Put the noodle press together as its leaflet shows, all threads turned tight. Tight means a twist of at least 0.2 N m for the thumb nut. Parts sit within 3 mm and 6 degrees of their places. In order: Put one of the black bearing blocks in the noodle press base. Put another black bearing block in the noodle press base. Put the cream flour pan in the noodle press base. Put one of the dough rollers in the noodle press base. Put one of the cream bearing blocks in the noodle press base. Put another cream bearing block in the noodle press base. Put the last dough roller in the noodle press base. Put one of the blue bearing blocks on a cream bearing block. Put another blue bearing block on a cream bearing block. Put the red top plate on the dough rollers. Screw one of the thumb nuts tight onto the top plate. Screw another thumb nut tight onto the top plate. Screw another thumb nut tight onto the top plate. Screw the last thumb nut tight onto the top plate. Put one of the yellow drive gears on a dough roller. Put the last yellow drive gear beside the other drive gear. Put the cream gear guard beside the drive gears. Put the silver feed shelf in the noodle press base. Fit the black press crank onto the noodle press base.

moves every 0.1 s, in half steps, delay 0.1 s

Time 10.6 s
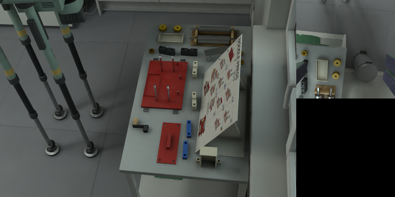C553 R446825658500600500505500600120e376793707

hold
Re509512505
Re523530512
Re534544516
Re527534513
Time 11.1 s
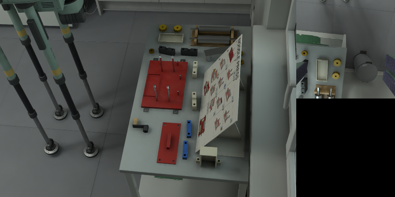C553 R446824658500600500505500600120e380798709

hold
hold
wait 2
B501498500
B502494498
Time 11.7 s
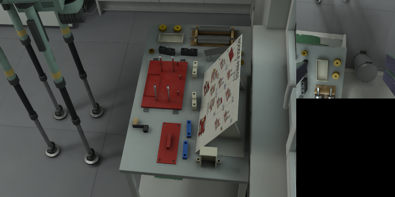C553 R446825658500600500505500600120e382800709

B505487497
B508480495
B510475494
B511470493
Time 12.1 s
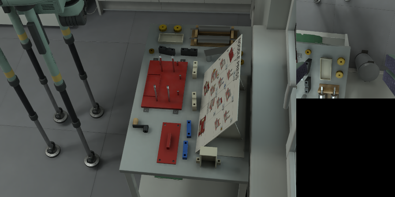C553 R449825650500600500506500600120e386800701

B513466492
B514463491
B515460490
B515459490
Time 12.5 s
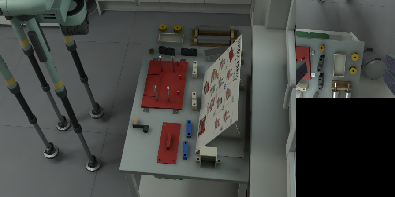C553 R454825631500600500509500600120e393800682

B516459490
B515460491
B514462491
B513466492
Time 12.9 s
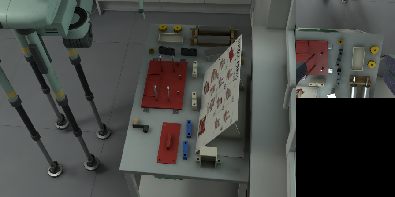C553 R459825611500600500511500599120e398800667

B512469492
B510474494
B508479495
B506486496
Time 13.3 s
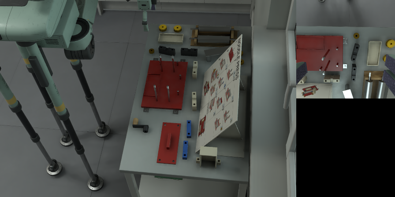C553 R464825592500600500514500599120e404800648

B503492498
hold
hold
hold
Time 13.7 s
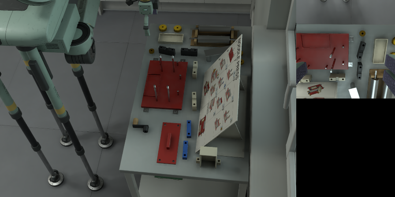C553 R464825588500600500514500599120e405800646

hold
hold
hold
hold
R506520506501502503490e491494500
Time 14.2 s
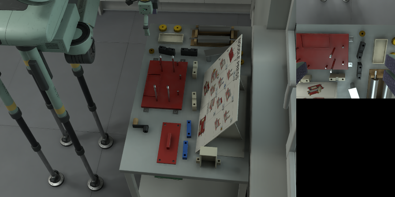C553 R464825589500600500514500599120e405800646

R514542512503506504476e487492500
R519556519502508505500e495508504
R523564521502508505466e506528510
R525568521502510505500e507524508
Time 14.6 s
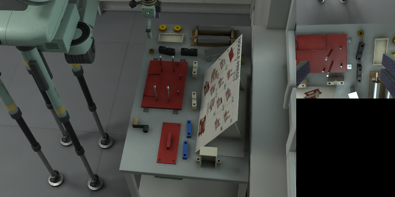C553 R467832591497600501518499598109e404800646

R525570521502510505467e502504501
R523568521502508505500e504504500
R522570523502508505471e511520504
R523570524502510505500
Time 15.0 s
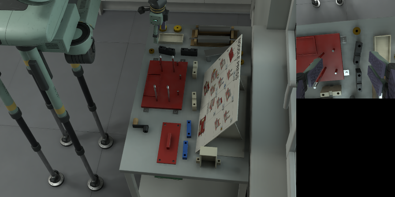C553 R472848596492600502525500597073e406803647

R524570522503510504475
R523570520503510504500
R523568521502508505484
R519558519502508505500
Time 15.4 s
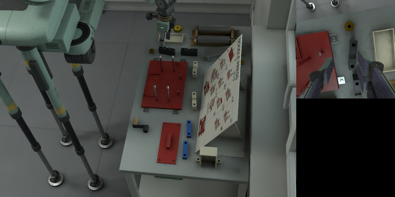C553 R478865601487599504533500594038e411813648

R515544515503506504500
R510524507502504501500
R504508502
hold
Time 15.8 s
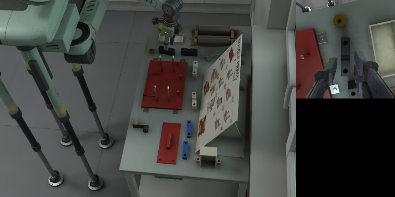C553 R481873604485599506536500593030e414816648

hold
R496516500
R493534501500498500500
R492540502
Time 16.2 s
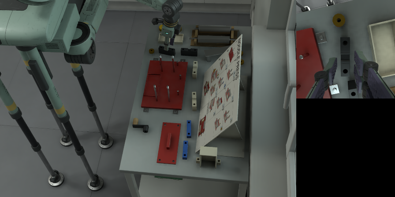C553 R480876604485599506536500593030e413817649

R494534503
R497520501
hold
hold
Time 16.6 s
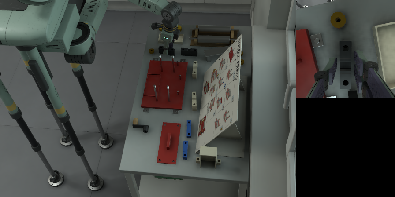C553 R479881604485599506536500593030e412820649

R498498499500500500479
hold
R500500500
hold
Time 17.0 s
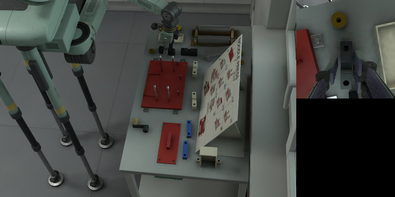C553 R479881604485599506536500593020e412820649

hold
hold
hold
hold
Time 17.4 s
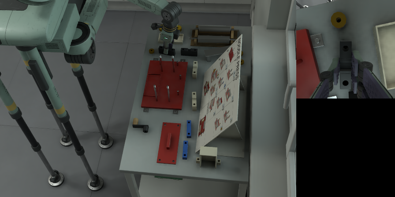C553 R479881604485599506536500593018e412820649

R500498500
R500486500
R500472500
R499464502
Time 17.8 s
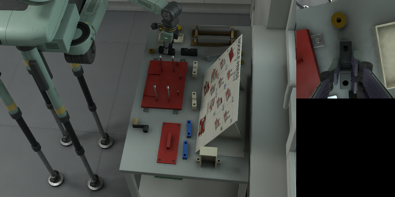C553 R479880604485599506536500593018e412819649

R499468502
R500480500
hold
hold
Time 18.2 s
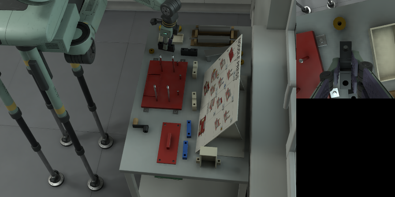C553 R479874604485599506536500593018e412816649

hold
hold
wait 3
R500486488500496500500
R501470473500494500500
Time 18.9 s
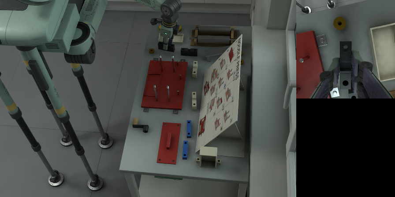C553 R479874604485599505535500594018e412816649

R502450455500492500500
R502438442500490500500
R502432437500488500500
R502430437500488500500
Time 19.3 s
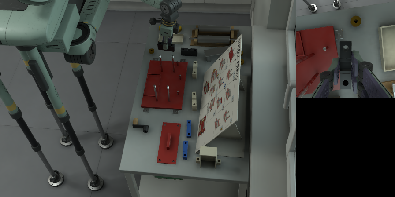C553 R479862593485599505529499596018e416810646

R503428436500488500500e530450473
R502434437499488502500e530450471
R501456444499488502500
R502480451499490502500
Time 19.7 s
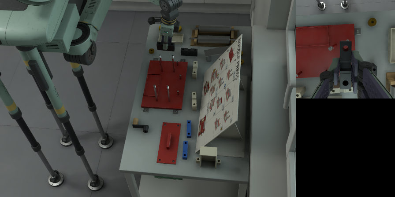C553 R480848580485599504520499598018e424800640

R501502464498492499500
R501518482
R501516494
hold
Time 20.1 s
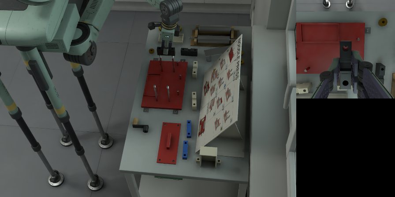C553 R480849573485599502515500599018e428798637

hold
hold
R497502501
R497506501
R499512502
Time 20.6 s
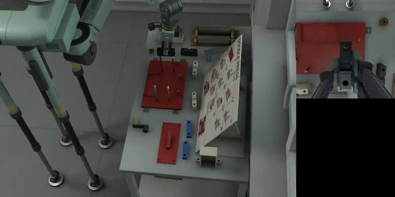C553 R480849573485599502515500599018e428798638

R500522500
R500540500
R500558500
R500570500e505526507
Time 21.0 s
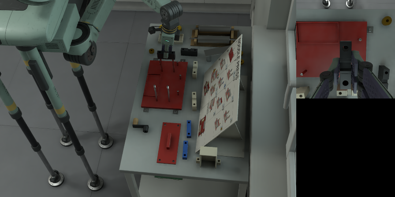C553 R479858573485599503515500599018e429802639

R500572500e506526506
R500572500
R500566500
R500554500
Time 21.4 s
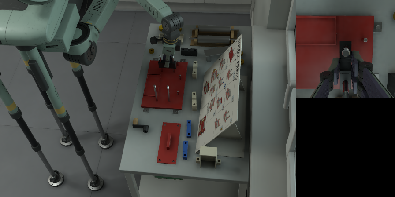C553 R480874573485599502515500599018e430809640

R499536497
R498516499
hold
R500502500
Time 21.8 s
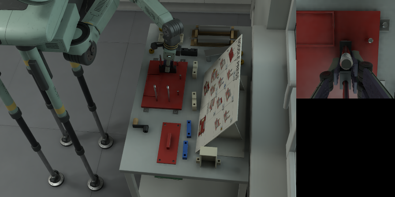C553 R480878573485599502515500599018e431811641

hold
R500502500500500500512
hold
hold
hold
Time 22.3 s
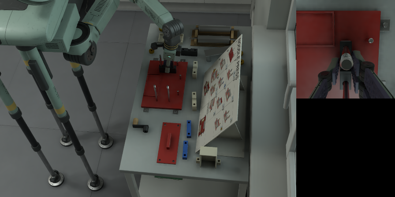C553 R479879573484599502515500599029e431811641

hold
hold
R501496498
R500478500
R500454500
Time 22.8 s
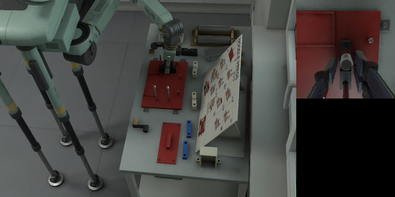C553 R480878573485599502515500599030e431811641

R500426500
R500408500
R503408504
R509418509500500500500e490460490
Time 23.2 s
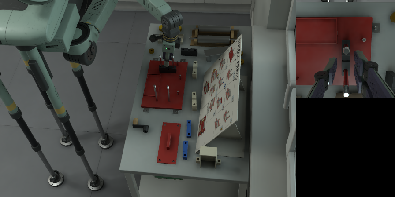C553 R480864573485599502515500599030e429805640

R522444526499500497500
R539470542498502495500
R547506551499502493500
R548536549500502491500
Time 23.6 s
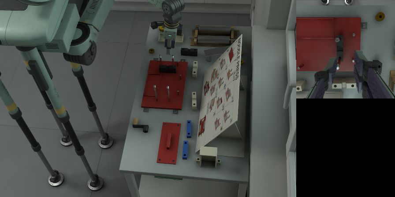C553 R484851578487599502516500599030e427800639

R551558553499502490500
R552566556499502490500
R555572557499502490500
R552568556499502490500
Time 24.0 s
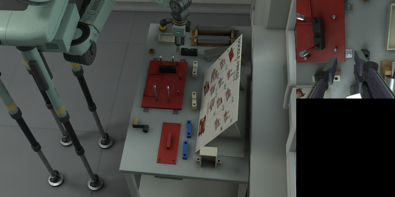C553 R497863591494600500517501599030e426811643

R541556545500502491500
R529538530501500494500
R516522516500500496500
hold
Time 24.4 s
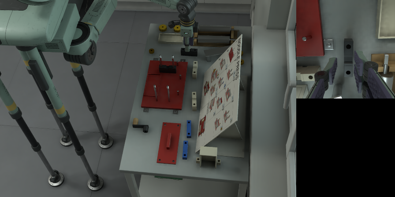C553 R505874600499600500518500598030e427816644

hold
hold
R498516499
R497532501
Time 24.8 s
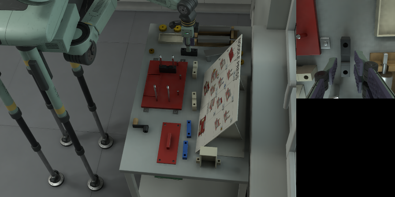C553 R505874600500600500518500598030e426817644

R499534502
R500530500
R499518497
hold
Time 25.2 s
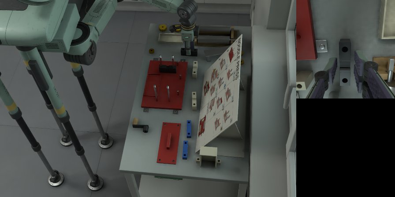C553 R505881600500600500518500598030e426820645

hold
R499498502501500498479
hold
R500500500500500500500
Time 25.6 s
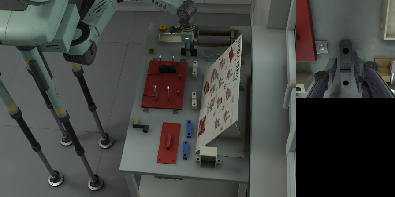C553 R505881600500600500518500598026e426820645

hold
hold
hold
hold
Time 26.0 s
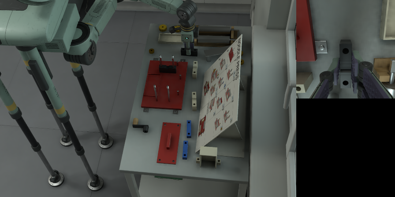C553 R505881600500600500518500598018e426820645

hold
R500498500
R500486500
R500472500
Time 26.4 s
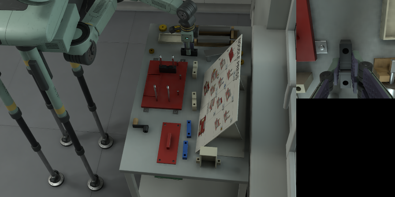C553 R505881600500600500518500598018e426819645

R500464500
R500466500
R500482500
R500494500
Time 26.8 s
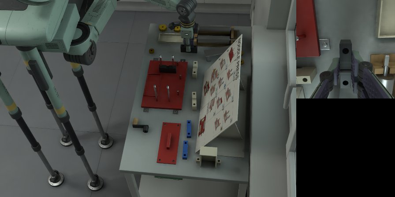C553 R505875600500600500518500598018e426817644

hold
hold
R492480485
R484460466
R478440449
